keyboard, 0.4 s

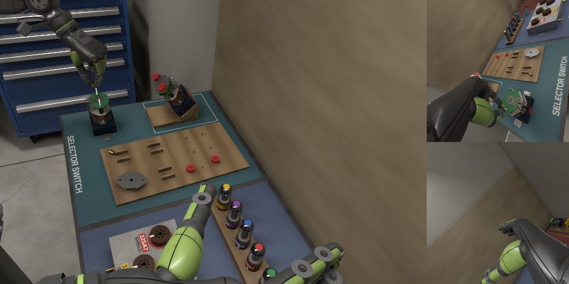R 64 247 162, 56 14 82, 83 -6 -55, 96, tips 15 -12 123, 21 106 124, 4 106 125, -13 107 122, -28 104 102. L -280 546 782, 3 100 -1, -95 3 30, 0, tips 15 -36 124, 16 -58 125, 7 -44 63, -10 -42 57, -22 -41 51. Base. Camera 684, 6 69 72, 100 -9 0

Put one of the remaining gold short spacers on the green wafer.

L> d3 f3 w2 e1 x1
